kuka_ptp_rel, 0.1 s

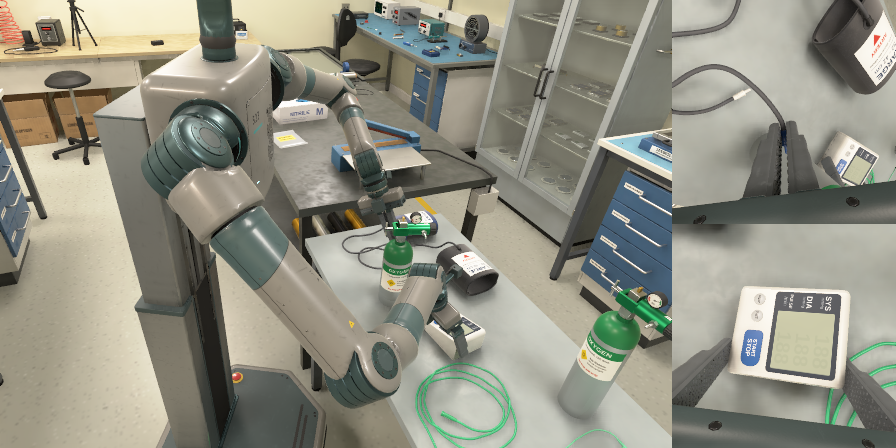R joints 46 22 -82 94 -147 64 -139, 591 1 32, 35 24 -91, 57 -82 0, 120. L joints 44 65 -86 132 26 -56 -21, 452 255 124, 42 -24 -87, 87 -15 46, 7. Torso joints 889. Base. Camera 358 -835 918, -7 82 -56, 99 11 4

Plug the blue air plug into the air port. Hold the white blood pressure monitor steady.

R: GRIP(109.5)
L: PTP_REL {A1 3.26, A2 -0.68, A3 -0.40, A4 -2.33, A5 4.97, A6 0.95, A7 -6.27}
L: GRIP(0.0)
